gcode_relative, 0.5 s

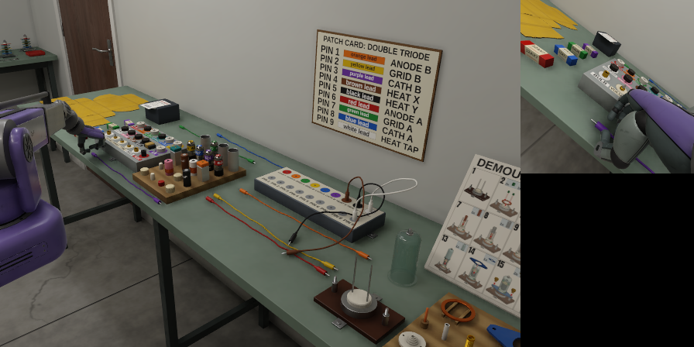R 623 578 19, 5 12 -99, 100 -6 4, 6, tips 17 30 104, 18 65 105, 6 36 87, -9 31 79, -18 32 70. Base. Camera -248 -913 708, 70 56 -43, 63 -78 1

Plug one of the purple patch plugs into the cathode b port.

G91 G1 X-1.0 Y0.6 Z-12.7 A-0.3 B-0.2 C3.8 S5.5
